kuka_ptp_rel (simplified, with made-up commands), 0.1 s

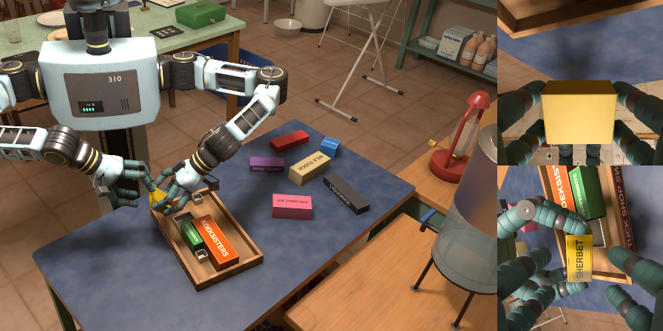R joints 92 30 -85 98 -69 54 -27, 462 80 167, 0 71 -71, 0 -71 -71, 43, tips 19 -30 131, 19 30 131, -19 30 131, -19 -30 131. L joints 97 63 -98 106 -50 59 32, 462 126 129, 0 -71 -71, 100 0 0, 48, tips 19 31 131, 19 -33 131, -19 -32 131, -19 32 131. Torso joints 614. Base. Camera 1318 111 913, -76 21 -62, 23 97 5

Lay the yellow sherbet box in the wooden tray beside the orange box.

R: PTP_REL {A1 0.03, A2 -0.06, A3 -0.02, A4 -0.02, A5 -0.03, A6 -0.01, A7 0.05}
R: GRIP(43.4)
L: PTP_REL {A1 -0.05, A2 0.05, A3 0.01, A4 -0.02, A5 0.02, A6 0.01, A7 -0.09}
L: GRIP(33.1)
SET_base({forward 0.0, left 0.0, turn_left 0.30})
